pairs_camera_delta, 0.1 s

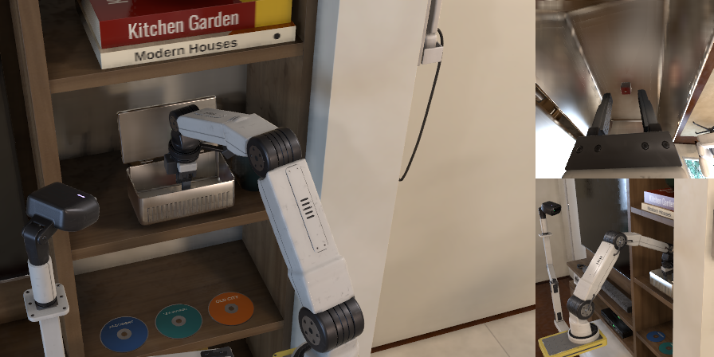R -189 15 1972, -10 73 68, 32 67 -67, 37. Camera 1278, 4 -79 -61

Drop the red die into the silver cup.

position x=-1 y=+14 z=+11 rotation rx=-0.3 ry=+0.2 rz=-0.1
